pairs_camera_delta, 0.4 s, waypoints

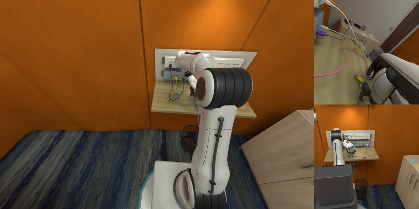R 294 -38 734, 12 70 70, 74 41 -54, 15, tips 24 41 154, 25 93 157, 9 62 105, -14 57 94, -30 56 85. Base. Camera 1418, 0 -67 -74

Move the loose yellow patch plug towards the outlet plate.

position x=+15 y=+3 z=+23 rotation rx=+3.5 ry=+1.8 rz=+7.5 grip=+1 thumb thumb_x=+0 thumb_y=+0 thumb_z=+0 index index_x=+0 index_y=+0 index_z=+0 middle middle_x=+0 middle_y=+0 middle_z=+0 ring ring_x=+0 ring_y=+0 ring_z=+0 little little_x=+0 little_y=+1 little_z=+0 | base forward=+0 left=+0 turn_left=+0.0
